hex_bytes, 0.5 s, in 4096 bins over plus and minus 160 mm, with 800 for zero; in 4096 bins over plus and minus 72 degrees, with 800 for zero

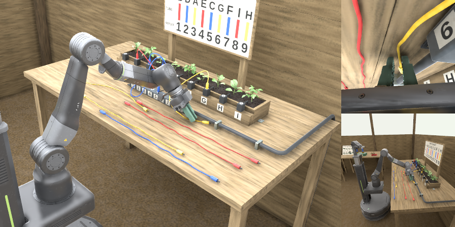R 126 849 1443, 57 79 -24, 38 0 93, 13. Base. Camera 866, 2 50 87, 100 -4 0

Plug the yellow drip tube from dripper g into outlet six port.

800800800800800800FFF800800800
